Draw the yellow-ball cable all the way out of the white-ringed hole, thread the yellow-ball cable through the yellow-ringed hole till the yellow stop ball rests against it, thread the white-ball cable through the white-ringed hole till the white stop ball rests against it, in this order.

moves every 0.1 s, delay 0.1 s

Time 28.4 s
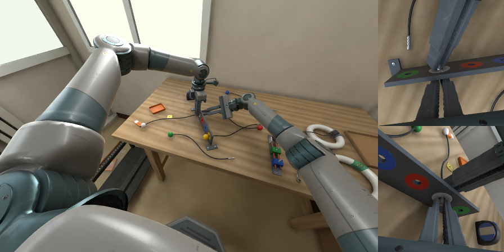C547 R520630398416549522481436574008e599592301 L513629395500600500524500403008e439536361

L501498499500500500522
hold
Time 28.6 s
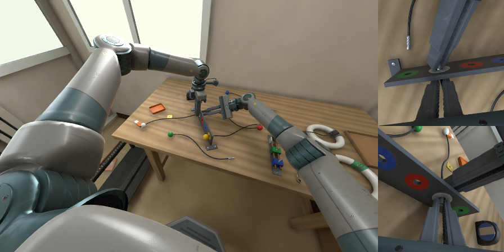C547 R520630398416549522481436574008e599592301 L513629395500600500524500403008e439536361

hold
L500499498
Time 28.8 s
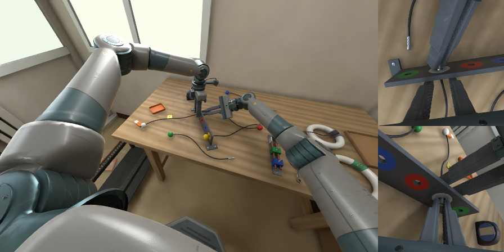C547 R520630398416549521481436574008e599592301 L513629395500600500524500403030e439536361

R503499499 L498495498
R507499500 L494486497
